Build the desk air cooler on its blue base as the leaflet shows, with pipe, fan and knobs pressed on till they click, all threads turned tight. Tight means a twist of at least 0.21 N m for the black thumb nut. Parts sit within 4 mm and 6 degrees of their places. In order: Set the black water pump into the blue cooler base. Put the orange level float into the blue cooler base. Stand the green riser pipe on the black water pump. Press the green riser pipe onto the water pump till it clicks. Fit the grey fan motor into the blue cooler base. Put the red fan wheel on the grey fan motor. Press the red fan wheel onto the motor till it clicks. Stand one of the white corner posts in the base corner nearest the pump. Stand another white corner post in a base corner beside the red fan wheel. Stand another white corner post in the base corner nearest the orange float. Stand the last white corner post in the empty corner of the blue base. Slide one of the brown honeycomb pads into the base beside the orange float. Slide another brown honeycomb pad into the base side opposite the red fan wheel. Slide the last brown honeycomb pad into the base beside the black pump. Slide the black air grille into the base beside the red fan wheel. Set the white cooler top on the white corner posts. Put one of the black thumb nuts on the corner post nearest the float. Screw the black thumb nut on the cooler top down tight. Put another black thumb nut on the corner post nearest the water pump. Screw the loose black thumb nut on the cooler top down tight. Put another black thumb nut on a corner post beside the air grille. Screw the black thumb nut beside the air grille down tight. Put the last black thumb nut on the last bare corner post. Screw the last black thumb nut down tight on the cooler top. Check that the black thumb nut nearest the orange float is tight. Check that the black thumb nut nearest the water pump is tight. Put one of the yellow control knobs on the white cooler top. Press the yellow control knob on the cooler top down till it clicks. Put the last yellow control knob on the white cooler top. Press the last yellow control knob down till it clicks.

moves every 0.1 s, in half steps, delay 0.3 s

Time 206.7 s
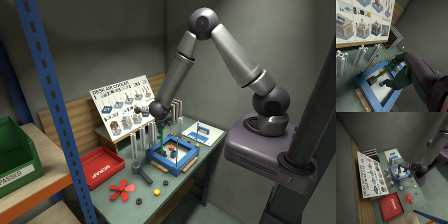C527 R493629453501599516515484598042t515518624i523575625m506575624r490540566l478539559e530504417

hold
R506538499m500502504
R506530499
R503518499
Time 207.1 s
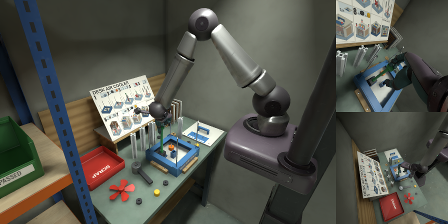C527 R493629452501598518514483597042t515518624i524576626m506575624r490540566l478539559e530504417

R503506499i500498500
R501494498
R501482498i500498499m500502503
R503472499
R503472502i500501499
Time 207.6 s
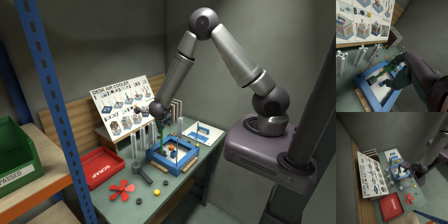C527 R493628452501599516514484598042t515518624i524575626m506575625r490540566l478539559e531504417

Ri500502500m500499498
hold
Rm500499498
hold
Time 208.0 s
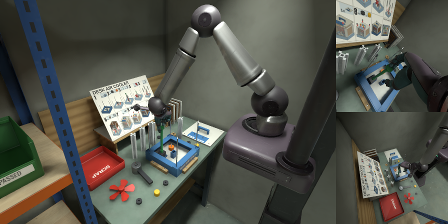C527 R492626452502599512514487598042t515518624i524573625m506577628r490540566l479539559e534501418

Rm500500499
R503498499
R503490499
R503482499
R503482499
R504486500
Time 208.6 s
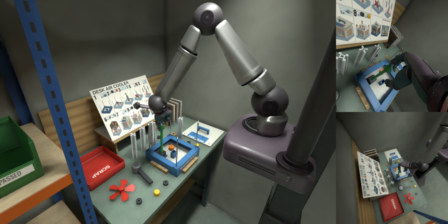C527 R493624452501599512514488598042t515518624i524575626m506575625r490540566l478539559e535500418

hold
hold
hold
B500501500
